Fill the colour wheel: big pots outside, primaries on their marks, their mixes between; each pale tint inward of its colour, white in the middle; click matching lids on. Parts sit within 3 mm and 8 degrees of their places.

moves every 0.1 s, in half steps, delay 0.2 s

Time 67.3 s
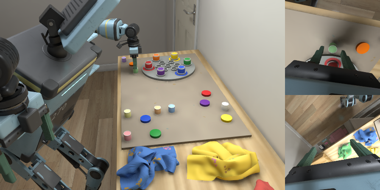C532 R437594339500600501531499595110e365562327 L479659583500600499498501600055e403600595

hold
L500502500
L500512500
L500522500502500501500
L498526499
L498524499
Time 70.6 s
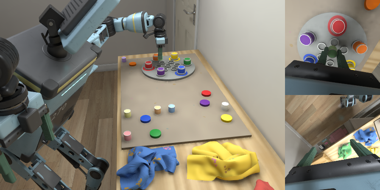C532 R437594339500600501531499595110e365562327 L523649589499600499497501600029e450602595

L575524512
L548522508
L524516505
L509510504
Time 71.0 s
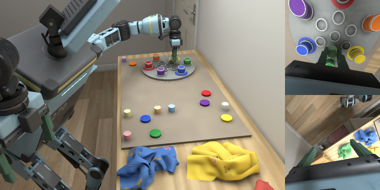C532 R437594339500600501531499595110e365562327 L540654592499600499498501600029e464606589

hold
hold
hold
L499512502
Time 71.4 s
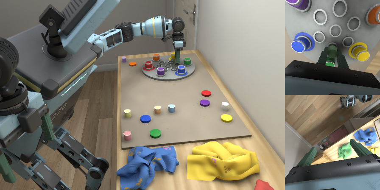C532 R437594339500600501531499595110e365562327 L543656592500600500498500600029e467607588

L499524502
L500528500
L500524500
L501516503
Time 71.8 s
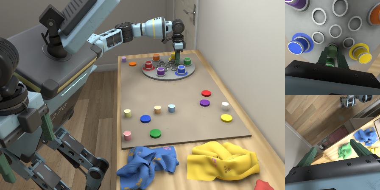C532 R437594339500600501531499595110e365562327 L543659593500600500497500600029e467607588

L502508501
hold
hold
L499502502500500500514
hold
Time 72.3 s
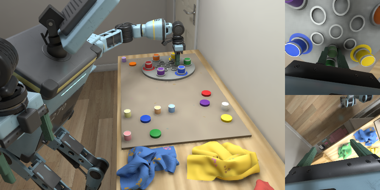C532 R437594339500600501531499595110e365562327 L543662592500600500497500600029e467608588

L502500501
L500494500
L498480499
L492464503
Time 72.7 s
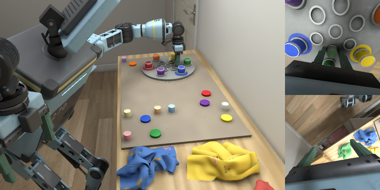C532 R437594340500600501531499595110e365562327 L543662593500600500497500600043e467608588

L472446511
L449438521
L424456530
L409482535e411482536
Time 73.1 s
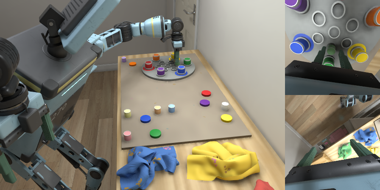C532 R437594339500600501531499595110e365562327 L539653594500600500497500600043e461605591

L401500538e402486530
L401508538
L401510538
L399510538
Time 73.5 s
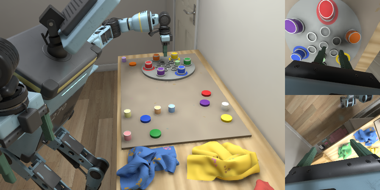C532 R437594339500600501531499595110e365562327 L522649601500600500497500600043e446602596

L401510538e409490503
L401510538e411494497
L401510538e409498492
L401510538e413498487
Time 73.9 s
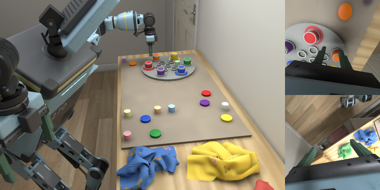C532 R437594339500600501531499595110e365562327 L500651609500600500497500600043e424599598

L403510539e419496483
L404510537e423496478
L406512536e429504478
L412516532
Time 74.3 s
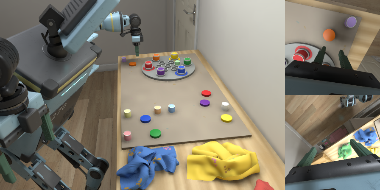C532 R437594339500600501531499595110e365562327 L479653618500600500497500600043e405598595

L434520526
L459520516
L482514508
L494508504
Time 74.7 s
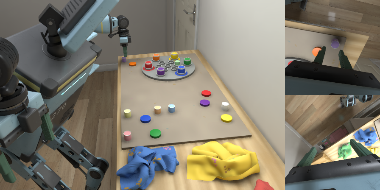C532 R437594339500600501531499595110e365562327 L460657625500600500497500600043e391599590

L499504502
hold
hold
L501512498
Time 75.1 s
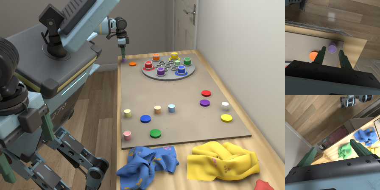C532 R437594339500600501531499595110e365562327 L458659626500600500497500600043e390599590

L499524497
L499528497
L500524500
L500516500
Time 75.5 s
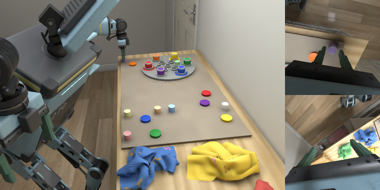C532 R437594339500600501531499595110e365562327 L458662625500600500497500600043e390600590

hold
L500502500
hold
hold
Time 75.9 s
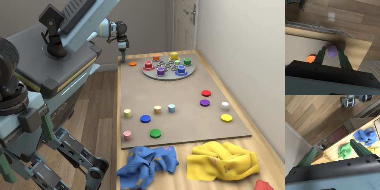C532 R437594339500600501531499595110e365562327 L458665625500600500497500600043e390601590

hold
L500500500500500500460
L500500500500500500460
L500500500500500500460
L500500500500500500470
hold
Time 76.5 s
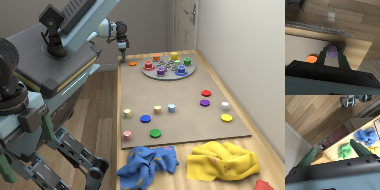C532 R437594339500600501531499595110e365562327 L458665625500600500497500600029e390601590

hold
L500490500500498500500
L503472499500496500500
L515450489500492500500e504486500
L536432473500490500500e516482504
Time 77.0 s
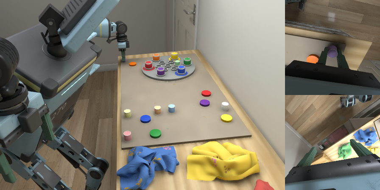C532 R437594339500600501531499595110e365562327 L458664625500600500497500600029e390601590

L559436459500488500500e533482513
L577458447500488500500e548486519
L587480438497488501500e560494522
L590492437497488501500e569498521
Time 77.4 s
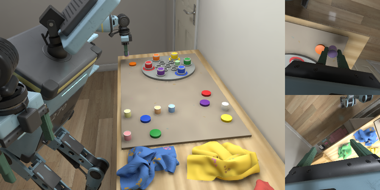C532 R437593339500600501531499595110e365562327 L468651619500600501488499599029e397596593

L590494437500488500500e574498519
L590496435501488498500e580504516
L590496435501488498500e583508513
L590496437500488500500e589510509
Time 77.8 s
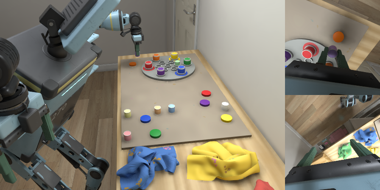C532 R437594339500600501531499595110e365562327 L485649607499600500481500598029e409596596

L590496437500488500500
L590496437500488500500
L587504438500488500500
L582520440501488498500
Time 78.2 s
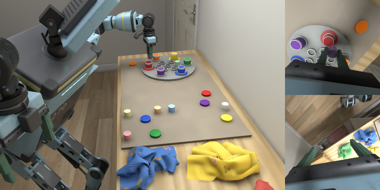C532 R437594339500600501531499595110e365562327 L504648592500600500472500596029e428598598

L563532454501492498500
L536538473
L515532489500498500500
L505518498
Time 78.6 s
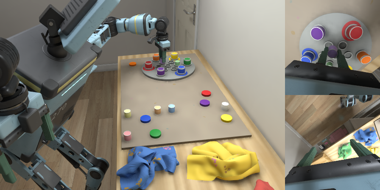C532 R437594339500600501531499595110e365562327 L521652580500600500464500593029e446601596

L500508500
hold
L500500500
hold
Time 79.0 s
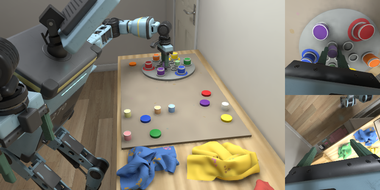C532 R437594339500600501531499595110e365562327 L523656579500600500463500593029e448602595

hold
L499510497
L495522496
L496524499
L498520499
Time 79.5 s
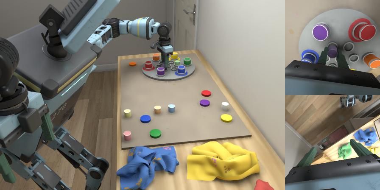C532 R437594339500600501531499595110e365562327 L523658578500600500463500593029e448602595

L500514500
L500508500
hold
hold
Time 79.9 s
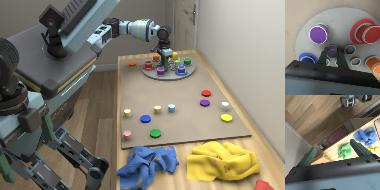C532 R437594339500600501531499595110e365562327 L523662578500600500463500593029e448602595

L500500500500500500514
L500498500
hold
L500496500
L501482498
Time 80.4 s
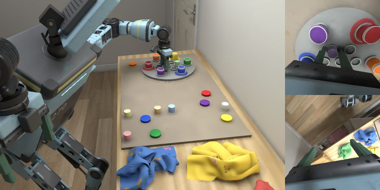C532 R437594339500600501531499595110e365562327 L523662578500600500463500593043e448602595

L501464492500504500500
L501446470500508500500
L500438446500510500500
L501454421500510500500
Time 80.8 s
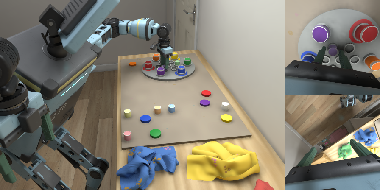C532 R437594339500600501531499595110e365562327 L523656577500600500465500594043e448602595

L501480404500510500500
L502498397500510500500
L502506397500508500500
L501508395497508501500
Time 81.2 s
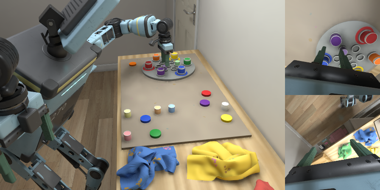C532 R437594339500600501531499595110e365562327 L523648562500600500471500596043e453603594

L501508395497510501500
L503508396500510500500e563514467
L501510395500510500500e565510461
L501510395500510500500
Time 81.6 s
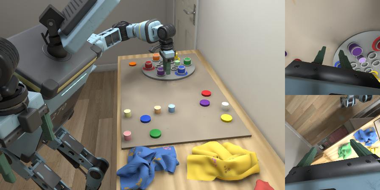C532 R437594339500600501531499595110e365562327 L523650536500600500479500598043e469607587

L500510397500510500500
L503508396498510499500
L501508395498510499500
L500508397500510500500
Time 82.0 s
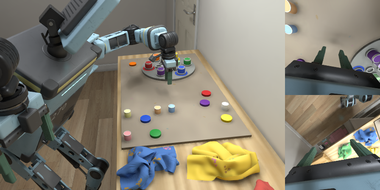C532 R437594339500600501531499595110e365562327 L523652516500600500485500599043e480609578

L502510397500510500500e561508423
L502512402500508500500
L501514410500508500500
L500518434
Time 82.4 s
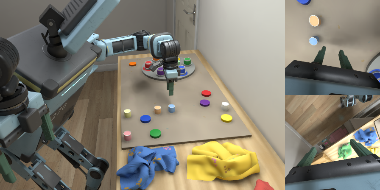C532 R437594339500600501531499595110e365562327 L524654494500600500493500600043e494613563

L501520460498502499500
L499514480498502499500
L500508494
hold
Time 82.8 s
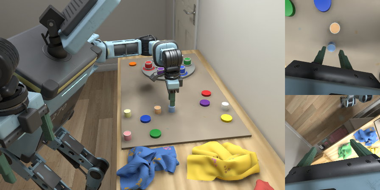C532 R437594339500600501531499595110e365562327 L524658478500600500496500600043e501616550

hold
hold
hold
L499514502
L500526504
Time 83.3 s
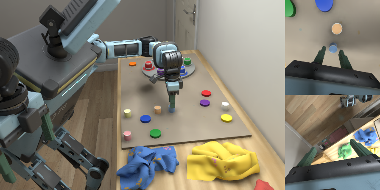C532 R437594339500600501531499595110e365562327 L524658478500600500497500600043e501616550

L500530504
L499526502
L500518500
hold
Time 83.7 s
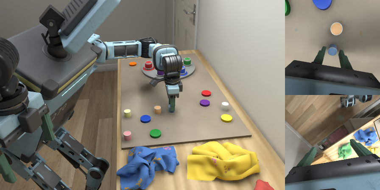C532 R437594339500600501531499595110e365562327 L524664478500600500497500600043e500618551

L500502500
hold
L500500500
hold
L501500498502500501460
